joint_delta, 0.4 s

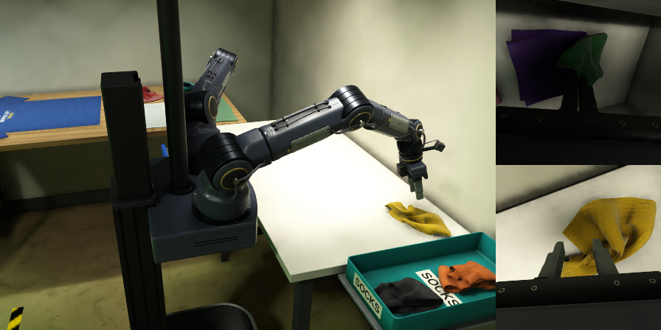R joints -8 74 6 46 -40 53 43, 712 -98 879, 29 -7 -96, -24 -97 0, 39. L joints 57 60 -32 98 47 40 -116, 135 473 693, 0 -40 -92, 0 -92 40, 3. Torso joints 566. Base. Camera -147 -1109 1568, 25 86 -44, 96 -28 1

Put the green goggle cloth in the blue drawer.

L544592486315453640573497 B500500500
